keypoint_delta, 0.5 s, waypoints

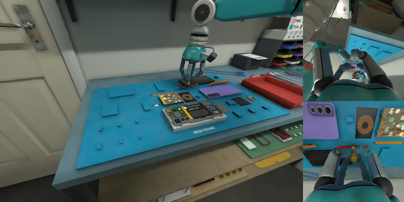R 155 200 448, -3 100 0, -88 -2 47, 7, tips 0 -10 122, 10 0 122, 0 11 123, -10 0 122. L -237 101 105, 40 91 12, -90 36 25, 6, tips 0 0 123, 19 0 91, 0 -19 91, -19 0 91. Base. Head -27 35. Camera 259, 0 57 82, 100 0 0

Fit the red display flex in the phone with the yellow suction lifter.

R499482485494500504507500497t501523483i467498471m502470477r530498477 L500500500t500500501i500500500m500500501r500500500 B500500500 E500500
